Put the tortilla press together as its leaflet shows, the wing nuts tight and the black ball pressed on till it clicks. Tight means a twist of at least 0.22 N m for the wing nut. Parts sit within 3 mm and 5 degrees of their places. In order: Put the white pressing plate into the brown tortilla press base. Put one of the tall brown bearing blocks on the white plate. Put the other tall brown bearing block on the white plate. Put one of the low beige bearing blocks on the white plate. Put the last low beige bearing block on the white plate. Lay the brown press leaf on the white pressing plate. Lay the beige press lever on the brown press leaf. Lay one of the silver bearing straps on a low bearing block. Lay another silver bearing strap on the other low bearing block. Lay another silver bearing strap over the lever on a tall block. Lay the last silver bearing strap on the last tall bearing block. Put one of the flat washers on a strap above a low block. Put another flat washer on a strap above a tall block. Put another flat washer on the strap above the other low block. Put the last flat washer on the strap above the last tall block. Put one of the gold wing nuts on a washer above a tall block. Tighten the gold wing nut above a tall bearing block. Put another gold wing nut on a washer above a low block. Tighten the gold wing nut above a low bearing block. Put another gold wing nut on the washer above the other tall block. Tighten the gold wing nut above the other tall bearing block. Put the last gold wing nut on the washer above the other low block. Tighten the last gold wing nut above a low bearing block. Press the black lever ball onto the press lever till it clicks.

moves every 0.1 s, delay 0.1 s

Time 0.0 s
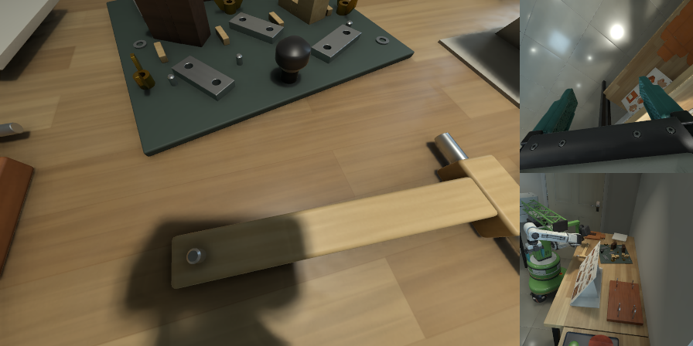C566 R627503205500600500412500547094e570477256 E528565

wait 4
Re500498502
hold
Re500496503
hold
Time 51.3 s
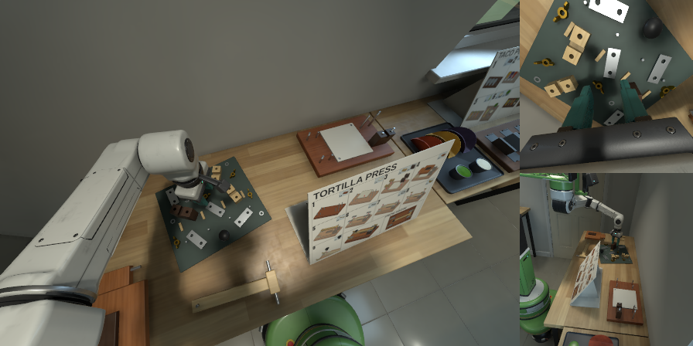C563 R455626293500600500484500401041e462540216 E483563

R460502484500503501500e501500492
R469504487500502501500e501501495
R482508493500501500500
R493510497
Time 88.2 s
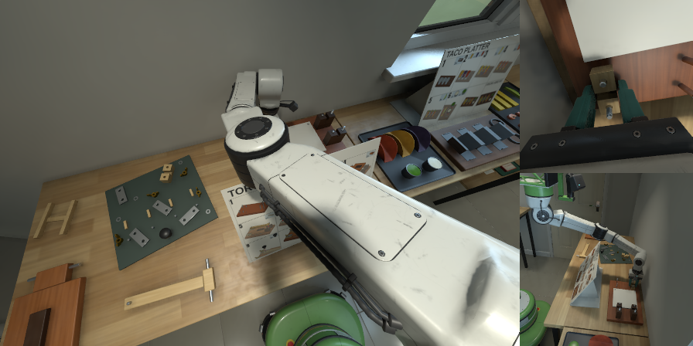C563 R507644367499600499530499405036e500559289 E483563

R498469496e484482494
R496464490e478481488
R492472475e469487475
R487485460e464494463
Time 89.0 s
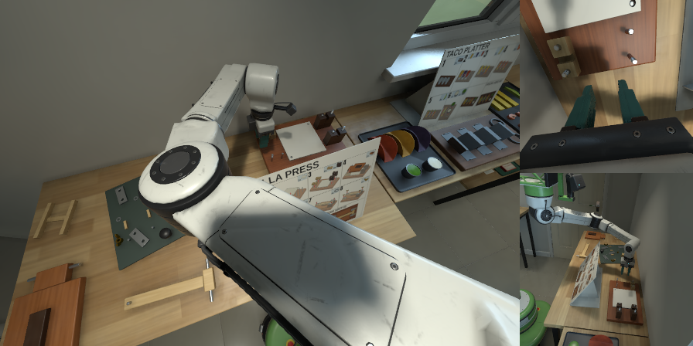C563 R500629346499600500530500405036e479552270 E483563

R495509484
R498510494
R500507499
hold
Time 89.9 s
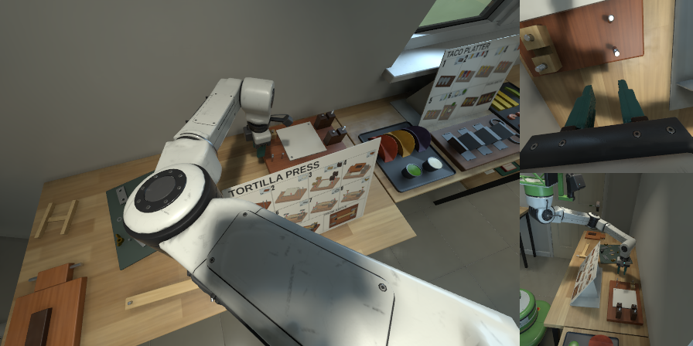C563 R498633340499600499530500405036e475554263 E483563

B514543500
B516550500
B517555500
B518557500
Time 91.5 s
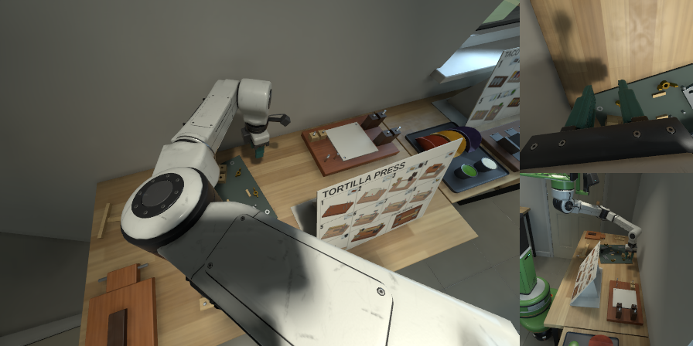C563 R496633339500600499539500408036e475554262 E483563

R465499486500466500500e491500479
R462500484500462500500e491499478
R461500483500461500500e492501478
R462500483500461500500e494503479
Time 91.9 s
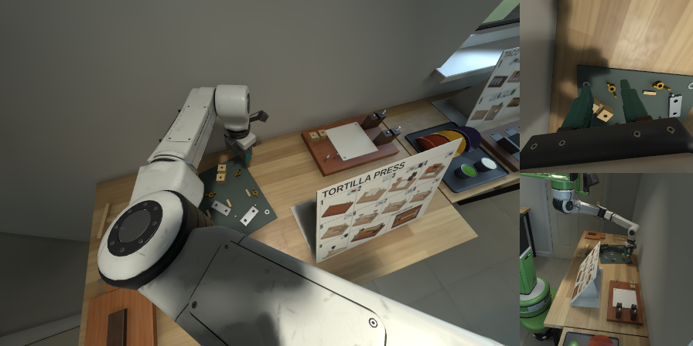C563 R482633333500600499577500436042e472555254 E483563

R464500485501463500500e495503482
R467501487501467501500
R476508490500476501500
R485514493500485500500
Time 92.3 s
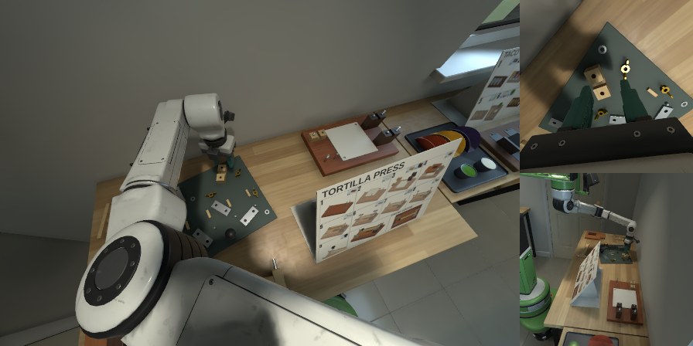C563 R467633327500600500599500485042e470556246 E483563

R493515497500493500500
R498511499
R501506500
hold
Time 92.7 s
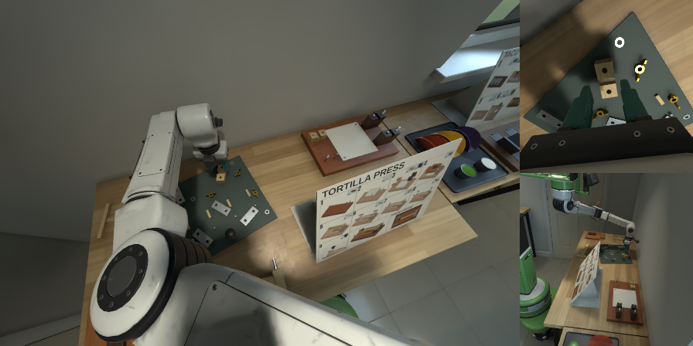C563 R463639325500600500600500499042e471560245 E483563

hold
hold
R500507500
R500514500
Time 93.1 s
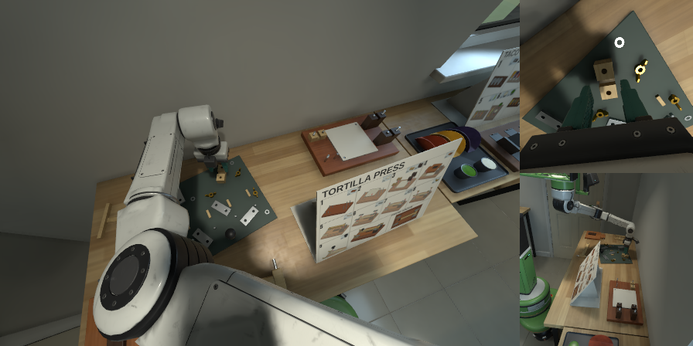C563 R463640325500600500600500499042e471560245 E483563

R500519499
R500520499e504507504
R500517500
R501511500
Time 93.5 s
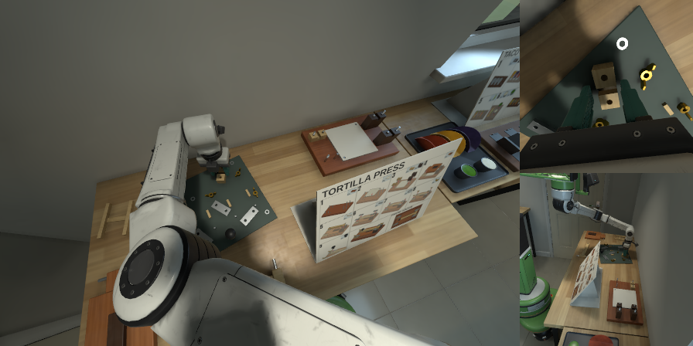C563 R462648325500600500600500499042e473563246 E483563

R501505500
hold
R500500500
R500500500500500500483
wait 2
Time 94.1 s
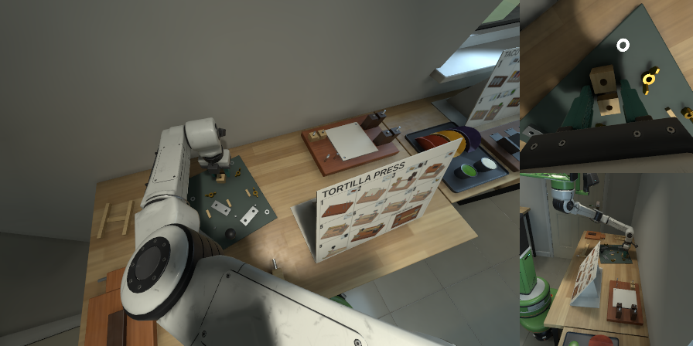C563 R463650325500600500600500498042e473565247 E483563

hold
hold
hold
hold
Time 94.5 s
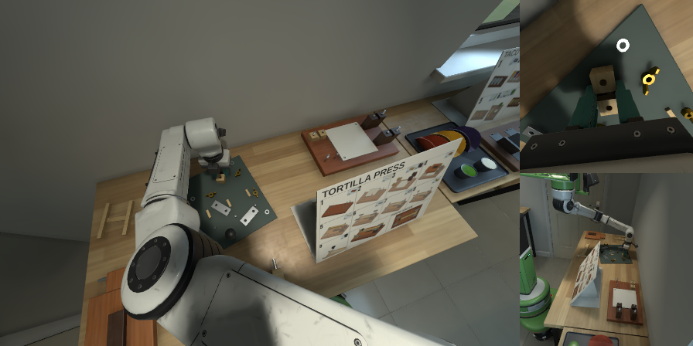C563 R463650325500600500600500499030e473565247 E483563

hold
R500499499500500500494
hold
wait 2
R500490500
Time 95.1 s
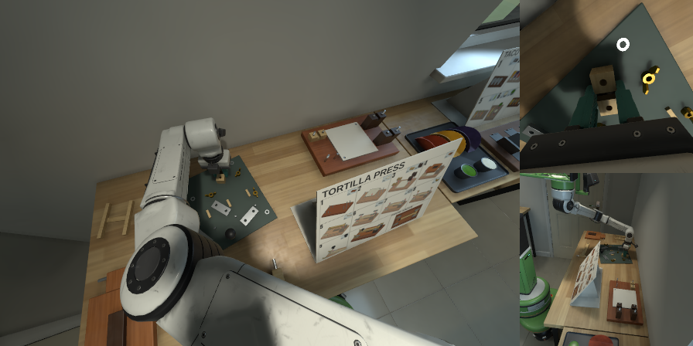C563 R463650324500600500600500499029e473565247 E483563

R501480501500501500500
R507468501500505500500
R517464502500512500490e491481496
R532472504500523500500e494484500
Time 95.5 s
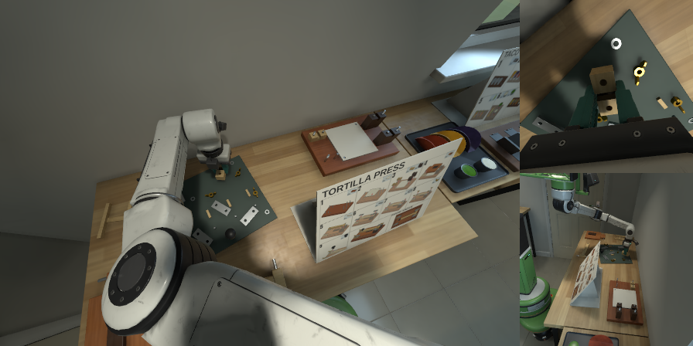C563 R465640325500600500600500493029e472561245 E483563

R547486506499533500500e499491507
R555494507499537500500e502496512
R555494507500538500500e503496515
R555494507500537499500e504496517
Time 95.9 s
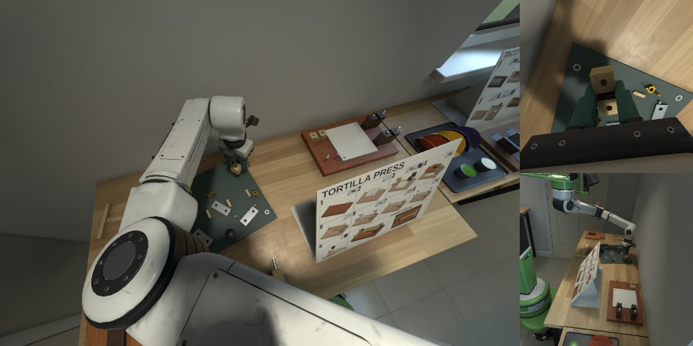C563 R484634327499600500586501449029e470557247 E483563

R555494507500534499500e506496521
R556495507500530500500e508497523
R555494507500526500500e511498526
R555494507500521500500e513499528
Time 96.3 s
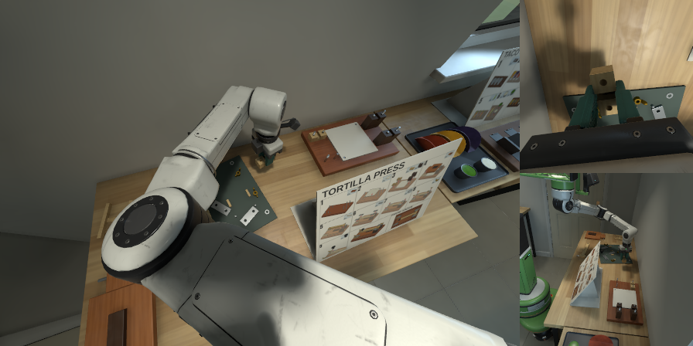C563 R507632330499600501552501415029e473555256 E483563

R555495507500516499500e515500529
R555495507500512499500e518501531
R555494507500508500500e521501532
R555494507500504500500e524502533
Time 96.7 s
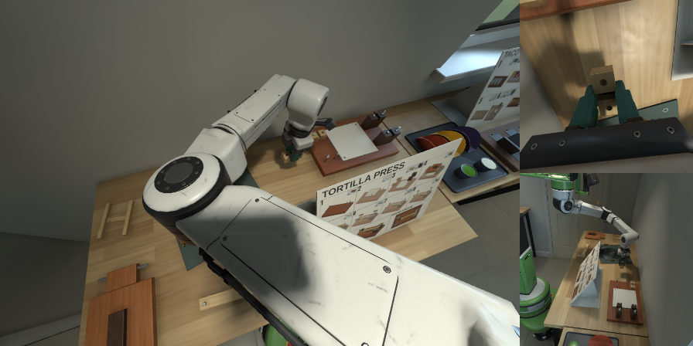C563 R531630333500600500532500405029e479555268 E483563

R555495507e526503532
R553495507e528503531
R550495506e528503528
R542497505e525503523
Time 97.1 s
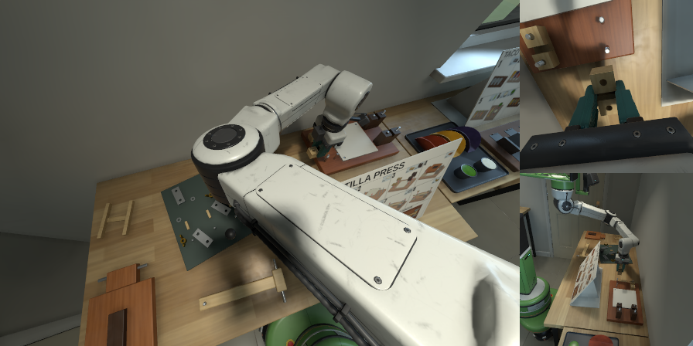C563 R553628336500600500530500405029e490556282 E483563

R532501504e521504517
R518506502
R507509500
R500507500
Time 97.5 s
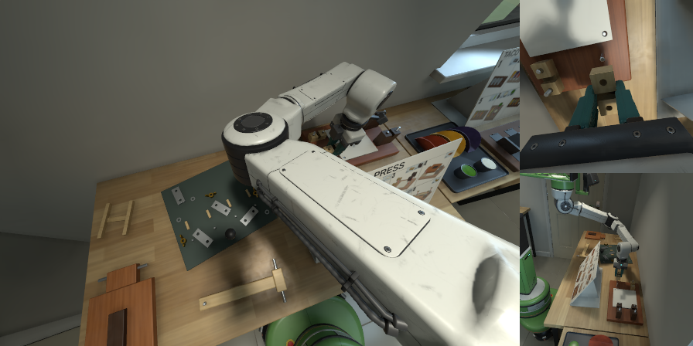C563 R565629338500600500530500405029e499557289 E483563

hold
R500500500
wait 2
R504502501
R508504503
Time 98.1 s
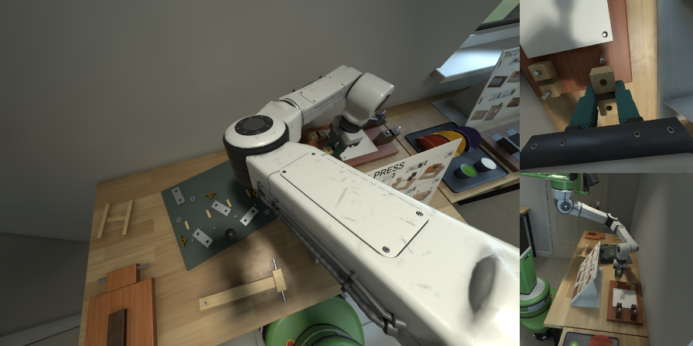C563 R565630338500600500530500405029e499559289 E483563

R510504503500501501500
R508502502
hold
hold
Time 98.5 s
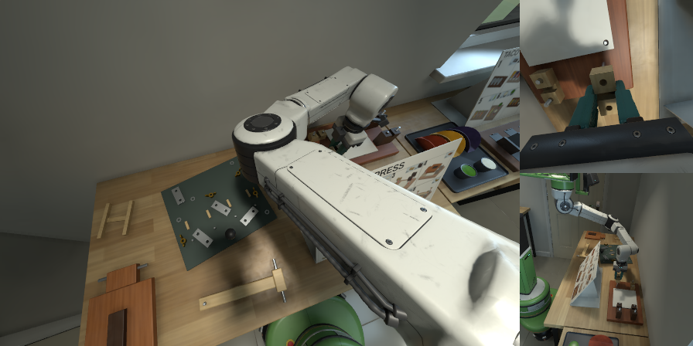C563 R568632339499600500529500404029e502559291 E483563

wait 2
R500500500
R500501500
R500503500
R500504500
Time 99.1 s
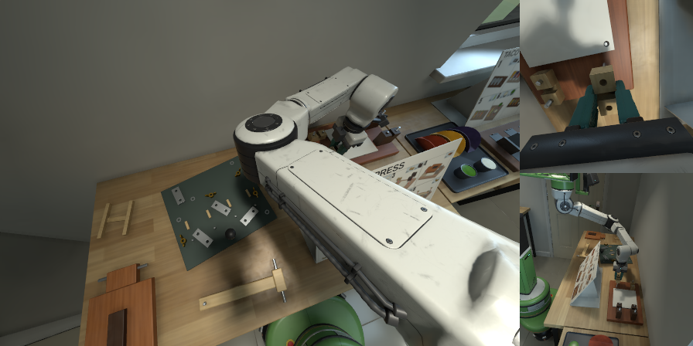C563 R568632339499600500529500404029e502560291 E483563

R501504500
R500504500
R500504500
R500504500
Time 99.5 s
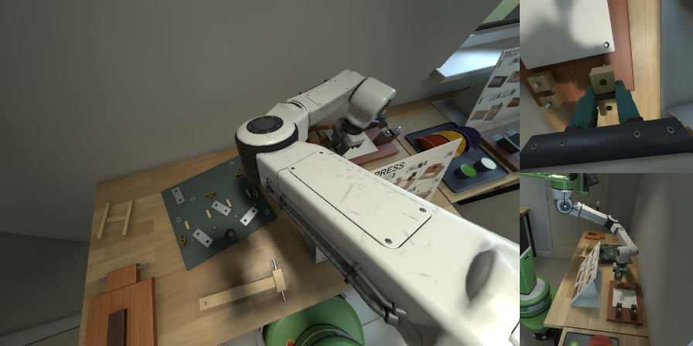C563 R568634339499600500529500404029e503561291 E483563

R500504500
R500504500
R500504500
R500503500e501499501
